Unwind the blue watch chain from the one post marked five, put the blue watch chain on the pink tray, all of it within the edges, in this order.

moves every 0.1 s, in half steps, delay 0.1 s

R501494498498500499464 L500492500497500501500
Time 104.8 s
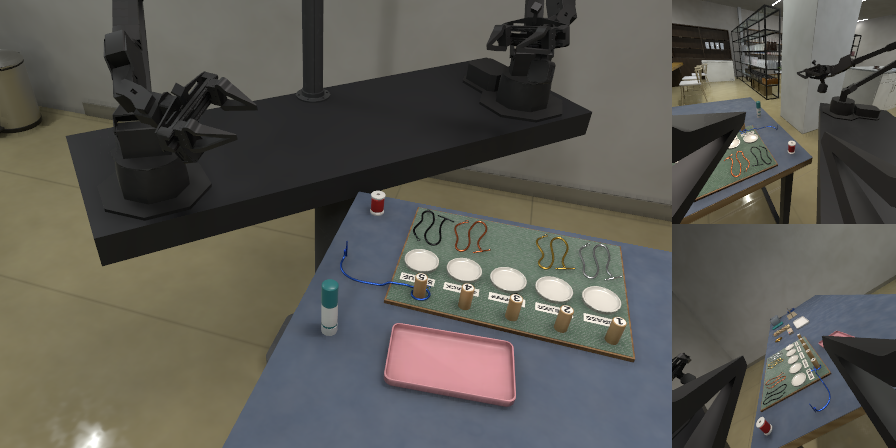C536 R475600452594508466465529411066 L588593522426509433436523573066

R513502493500498504500
R533516486499494515500
R557532474499490527500
R575544466500488538500
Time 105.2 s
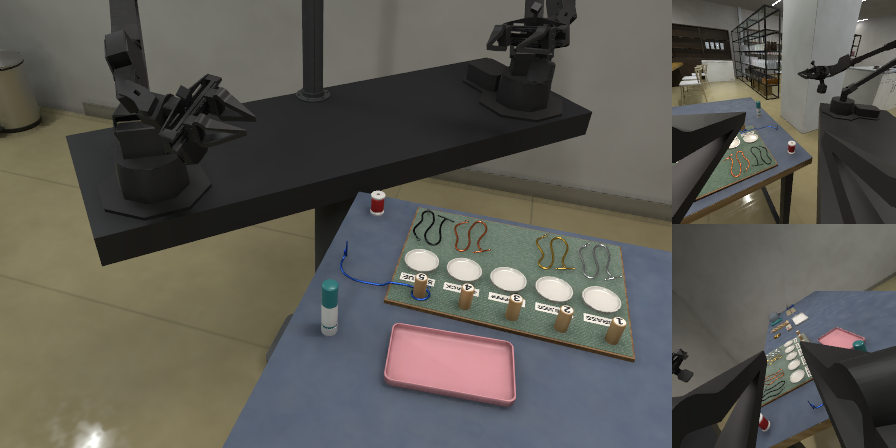C536 R477602451594512468466527410030 L588593522426509433436523573066

R586552462500486543500
R590556464500484546500
R590556464498484546500
R592558463498484546500
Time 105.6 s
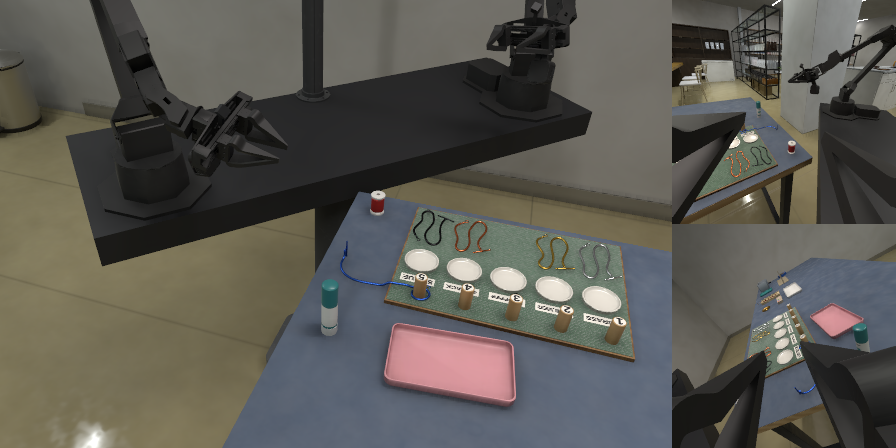C536 R489611446591534475467520408030 L588593522426509433436523573066

R592558463498484546500
R591560462498482546500
R589562462498482546500
R586564462496482546500
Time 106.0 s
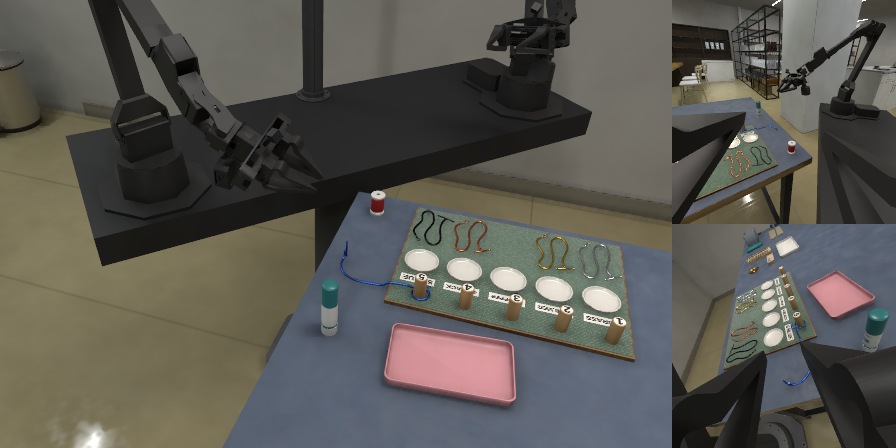C536 R502622441580557483471513405030 L588593522426509433436523573066

R583568463494482545500
R581572464494480545500
R570574467493482542500
R557570474495482538500
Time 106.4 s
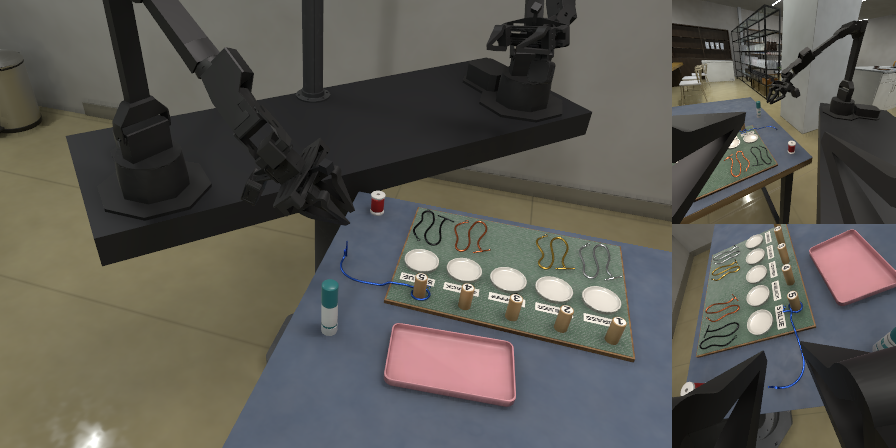C536 R514633436565576490476507403030 L588593522426509433436523573066

R539552482496486529500
R526528489
hold
hold
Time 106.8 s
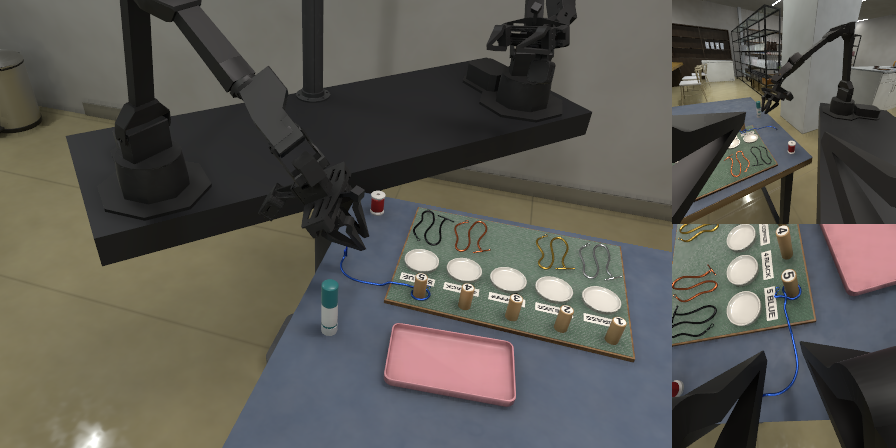C536 R519643434552585493482503402030 L588593522426509433436523573066

R510494494496498498500
R512512495496498500500
R514536494492496502500
R517560493486494504500
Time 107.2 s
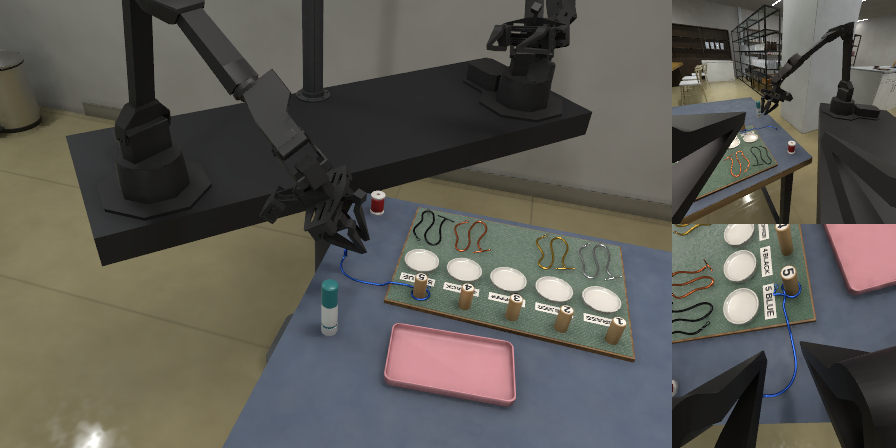C536 R519645434551586492483502402030 L588593522426509433436523573066

R514572494486494506500
R511574497486494504500
R504568500
R502554501
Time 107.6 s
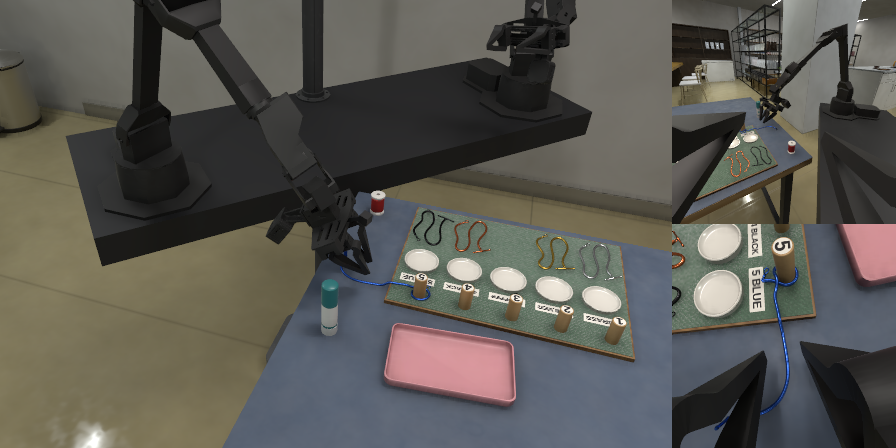C536 R521656433549586488486494401030 L588593522426509433436523573066

R502536501
R502520501
hold
hold
